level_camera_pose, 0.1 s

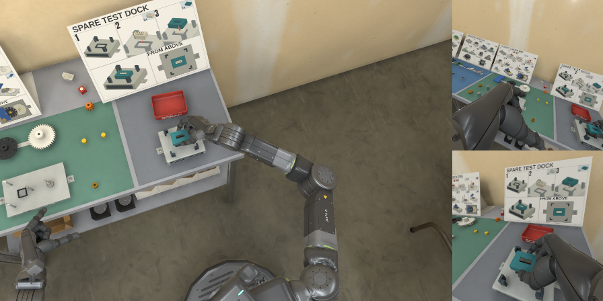R -146 1232 489, -62 75 -21, -33 0 95, 19, tips 15 26 124, 14 76 125, 6 45 63, -10 42 56, -22 42 51. L -432 1023 164, 41 63 66, 81 7 -58, 66, tips 15 8 124, 15 -102 125, 6 -43 74, -10 -40 66, -21 -39 59. Base. Camera 1304, 0 94 34, 100 0 0
R463808372438575479467500595019t500500500i500500500m500500500r500500500l500500500 L392756291541563566581507442066t500500500i500500500m500500500r500500500l500500500 B500500500

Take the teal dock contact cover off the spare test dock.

R464806372438575479467500595004t505541480i507457483l501499500 L394757293542563565581507442062t500495500i500505500
